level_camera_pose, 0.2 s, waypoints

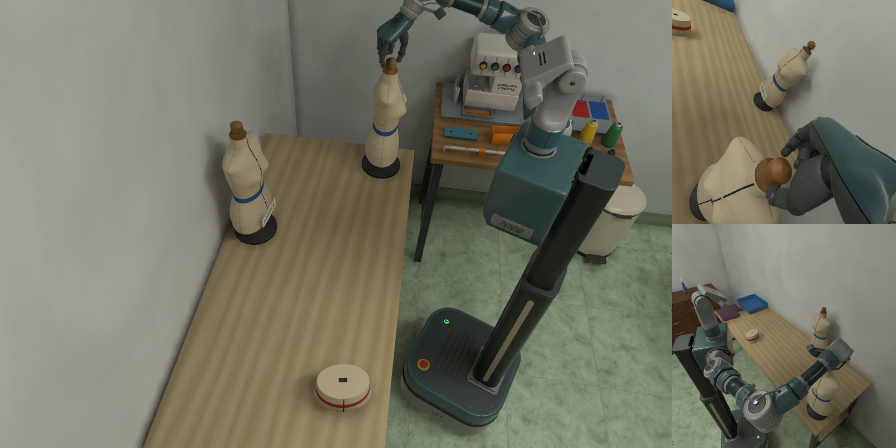R 173 872 1354, -1 100 0, -87 -1 -50, 26, tips 15 19 124, 15 75 126, 6 43 74, -10 40 66, -21 39 59. Base. Camera 2113, 0 78 63, 100 0 0
R543718589499600500413499450026t500500500i500500500m500500500r500500500l500500500 B500500500

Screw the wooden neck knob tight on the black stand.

R543719589500600500412499452018t500504500i500492500r500500499l501499499 B499500500
